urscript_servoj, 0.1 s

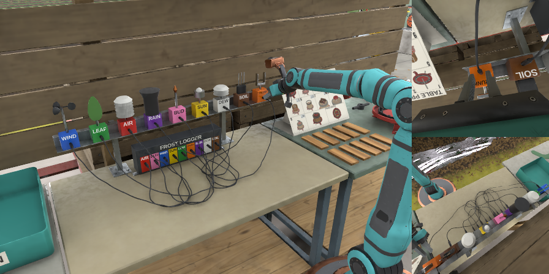R joints 11 -7 108 16 25 -19, 756 -114 242, 82 -5 -57, 6 100 0, 24. Camera -346 925 768, 76 -47 -44, -54 -84 -4
servoj([0.1994, -0.1202, 1.8883, 0.2815, 0.4317, -0.3387])
rq_move(198)

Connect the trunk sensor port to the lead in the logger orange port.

servoj([0.1953, -0.2107, 1.9287, 0.2466, 0.4801, -0.2994])
